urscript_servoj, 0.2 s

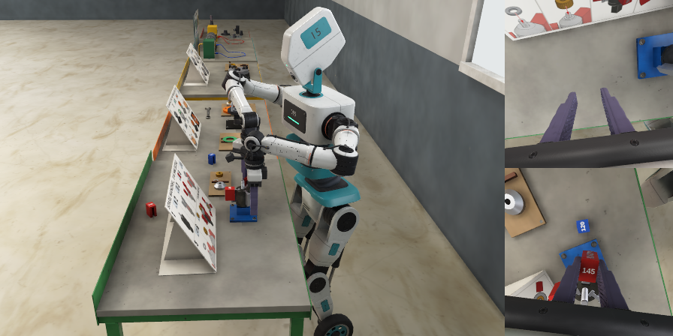R joints 112 -2 -106 90 -67 74 46, 381 79 133, 0 1 -100, -64 77 0, 28. L joints 95 60 -86 101 94 -97 21, 460 320 148, 0 0 -100, -34 -94 0, 43. Torso joints 378. Base. Camera 1010 1657 989, -34 -84 -43, -93 38 0
servoj([1.9562, -0.0341, -1.8469, 1.5663, -1.1726, 1.2977, 0.7954]) # right
rq_move(200) # right
servoj([1.6529, 1.0499, -1.5059, 1.7560, 1.6374, -1.6928, 0.3607]) # left
rq_move(170) # left
set_torso([0.378])
set_base([0.000, 0.000, 0.0000])

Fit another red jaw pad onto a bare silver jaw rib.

servoj([1.9481, -0.0361, -1.8539, 1.5679, -1.1800, 1.2894, 0.7977]) # right
rq_move(255) # right
set_base([0.000, 0.000, 0.0001])
